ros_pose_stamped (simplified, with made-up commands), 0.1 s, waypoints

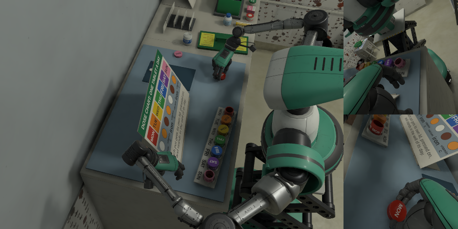R 350 -410 23, 0 1 -100, 48 88 0, 38, tips 16 21 124, 23 74 125, 6 73 125, -10 40 62, -21 40 56. L 452 250 122, -1 0 -100, 86 51 -1, 50, tips 15 -14 124, 24 -79 125, 6 -79 125, -10 -40 66, -22 -39 59. Base. Camera 335 755 1172, 13 -59 -79, -97 -25 2
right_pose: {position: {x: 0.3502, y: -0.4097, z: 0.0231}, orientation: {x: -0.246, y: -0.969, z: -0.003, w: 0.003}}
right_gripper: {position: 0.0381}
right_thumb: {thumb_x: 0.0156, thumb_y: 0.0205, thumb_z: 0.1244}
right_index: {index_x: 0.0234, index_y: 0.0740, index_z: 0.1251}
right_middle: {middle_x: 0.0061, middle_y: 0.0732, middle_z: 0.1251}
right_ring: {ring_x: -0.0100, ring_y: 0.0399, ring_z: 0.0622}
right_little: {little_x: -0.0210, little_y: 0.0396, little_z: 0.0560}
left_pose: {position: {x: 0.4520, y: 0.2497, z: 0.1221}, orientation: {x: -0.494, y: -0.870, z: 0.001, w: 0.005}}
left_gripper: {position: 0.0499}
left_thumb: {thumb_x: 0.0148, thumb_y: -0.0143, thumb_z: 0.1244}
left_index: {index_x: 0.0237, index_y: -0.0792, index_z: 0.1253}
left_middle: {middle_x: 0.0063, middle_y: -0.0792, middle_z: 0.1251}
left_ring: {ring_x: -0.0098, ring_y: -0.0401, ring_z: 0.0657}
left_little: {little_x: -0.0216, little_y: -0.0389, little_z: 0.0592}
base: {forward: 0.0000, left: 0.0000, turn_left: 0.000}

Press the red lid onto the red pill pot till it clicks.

right_pose: {position: {x: 0.3494, y: -0.4096, z: 0.0308}, orientation: {x: -0.245, y: -0.969, z: 0.002, w: 0.006}}
right_gripper: {position: 0.0229}
right_thumb: {thumb_x: 0.0155, thumb_y: 0.0287, thumb_z: 0.1233}
right_index: {index_x: 0.0228, index_y: 0.0701, index_z: 0.1244}
right_middle: {middle_x: 0.0061, middle_y: 0.0680, middle_z: 0.1234}
right_ring: {ring_x: -0.0099, ring_y: 0.0404, ring_z: 0.0579}
right_little: {little_x: -0.0209, little_y: 0.0399, little_z: 0.0528}
left_pose: {position: {x: 0.4520, y: 0.2496, z: 0.1221}, orientation: {x: -0.494, y: -0.870, z: 0.001, w: 0.005}}
left_gripper: {position: 0.0508}
left_thumb: {thumb_x: 0.0147, thumb_y: -0.0139, thumb_z: 0.1244}
left_index: {index_x: 0.0242, index_y: -0.0794, index_z: 0.1254}
left_middle: {middle_x: 0.0054, middle_y: -0.0794, middle_z: 0.1251}
left_ring: {ring_x: -0.0099, ring_y: -0.0405, ring_z: 0.0648}
left_little: {little_x: -0.0211, little_y: -0.0389, little_z: 0.0589}
base: {forward: -0.0003, left: -0.0007, turn_left: 0.000}
